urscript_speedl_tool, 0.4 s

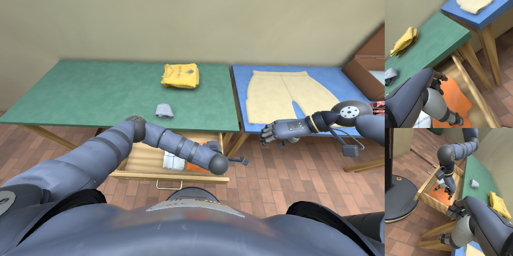R 320 469 216, 1 100 0, -99 1 14, 44, tips 14 18 124, 21 76 125, 4 76 125, -13 77 122, -28 79 109. L 105 629 231, 1 100 0, -2 0 -100, 63, tips 15 5 125, 16 -101 125, 6 -43 75, -10 -40 66, -21 -39 59. Base. Head 3 58. Camera 1401, 0 85 53, 100 0 0

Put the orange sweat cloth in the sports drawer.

speedl(in_tool([0.000, 0.000, 0.000, 0.00, 0.00, 0.00]), a=5) # right
rq_move(139) # right
set_thumb([0.000, 0.000, 0.000]) # right
set_index([0.000, 0.000, 0.000]) # right
set_middle([0.000, 0.000, 0.000]) # right
set_ring([0.000, 0.000, 0.000]) # right
set_little([0.000, 0.000, 0.000]) # right
speedl(in_tool([0.004, -0.006, 0.034, 0.00, -0.01, -0.17]), a=5) # left
rq_move(122) # left
set_thumb([0.000, -0.013, 0.000]) # left
set_index([0.000, 0.020, 0.000]) # left
set_middle([0.000, 0.000, 0.000]) # left
set_ring([0.000, 0.000, 0.000]) # left
set_little([0.000, 0.000, 0.000]) # left
set_base([0.000, 0.000, 0.000])
set_head([0.00, 0.00])
